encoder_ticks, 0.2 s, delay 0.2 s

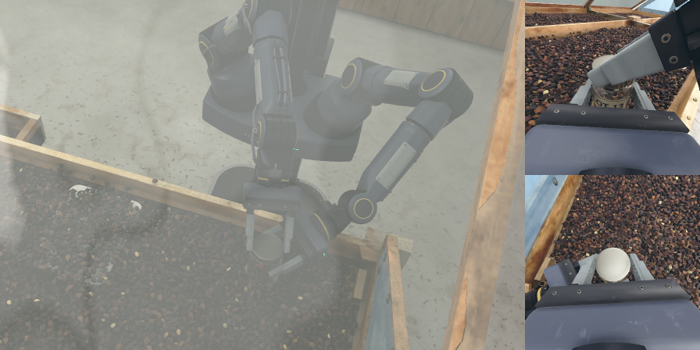R joints -51 55 -40 63 8 33 7, 677 85 112, 69 20 -69, 27 -96 0, 63. L joints 19 43 26 87 77 23 51, 677 85 63, 67 -69 -27, -72 -69 1, 67. Torso joints 520. Camera 1331 124 1113, -63 -8 -77, -26 96 12
1463,2672,1598,2764,2137,2420,2132,63,2265,2543,2344,3044,2921,2309,2632,67,520

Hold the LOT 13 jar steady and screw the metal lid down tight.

1455,2678,1587,2760,2136,2425,2150,75,2263,2542,2342,3043,2919,2308,2637,57,520
